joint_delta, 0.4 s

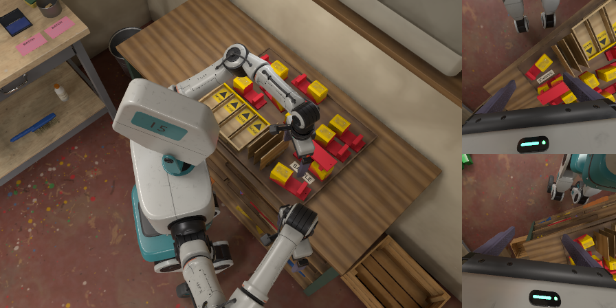R joints -7 127 38 112 -45 98 -139, 322 -301 312, 0 0 -100, 0 100 0, 128. L joints 119 8 -92 76 117 -98 70, 440 -10 261, 0 0 -100, 0 100 0, 128. Torso joints 316. Base. Camera 113 -520 1458, 9 43 -90, 97 -25 -2

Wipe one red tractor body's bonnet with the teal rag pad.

R501498499501499500500500 L500498499498500499500500 B506501615
